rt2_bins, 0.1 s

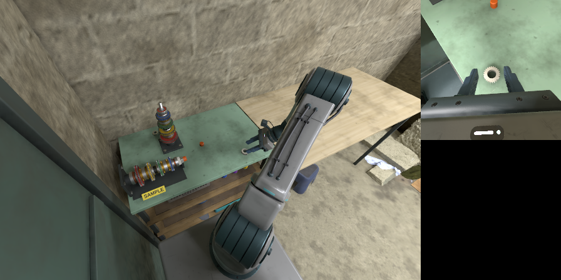R 420 -294 51, 37 60 -71, 85 -53 0, 49. Camera -6 117 746, 60 -28 -75, -42 -91 0

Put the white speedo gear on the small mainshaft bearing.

0 129 130 120 128 128 128 142
